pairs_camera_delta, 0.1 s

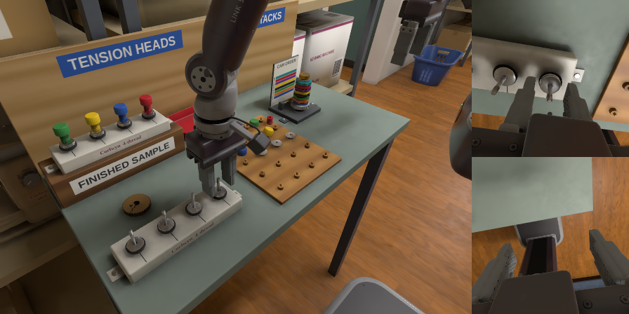R 421 -252 715, 0 79 62, 74 -42 53, 94. L -33 49 562, 0 79 62, 75 -41 52, 38. Base. Camera 454, 1 -78 -62

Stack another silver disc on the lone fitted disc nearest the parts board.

R: position x=+0 y=+0 z=+0 rotation rx=+0.0 ry=-0.1 rz=+0.1 | L: position x=+7 y=-30 z=-10 rotation rx=+0.0 ry=+0.1 rz=+0.0 grip=+3 | base forward=+0 left=+0 turn_left=+0.0
